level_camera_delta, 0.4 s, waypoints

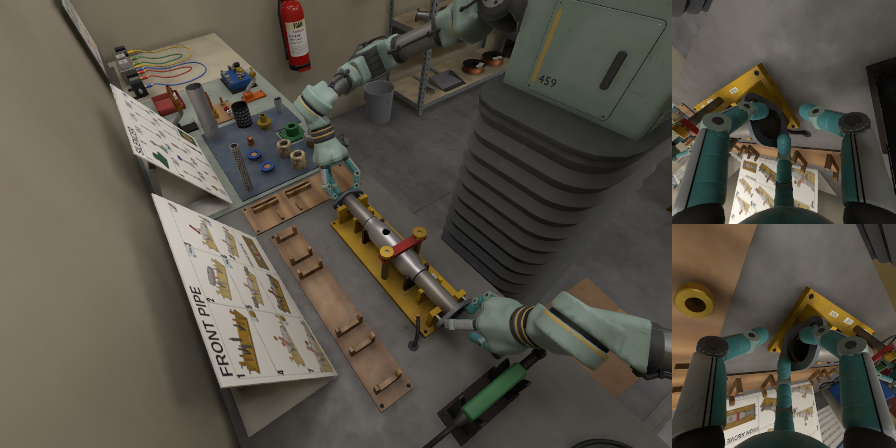R -27 625 636, 25 87 -42, 47 -48 -74, 42, tips 0 -29 146, 25 15 146, -25 15 146. L 213 625 256, -27 87 41, 46 49 -74, 42, tips 0 29 147, 25 -14 147, -25 -14 147. Base. Camera 687, -5 76 64, 100 7 0

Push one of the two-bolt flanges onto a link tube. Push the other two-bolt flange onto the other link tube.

R506501490500500500499t500500500i499500500m500500500 L493502511500500500501t500500500i500500500m500500500 B500500500
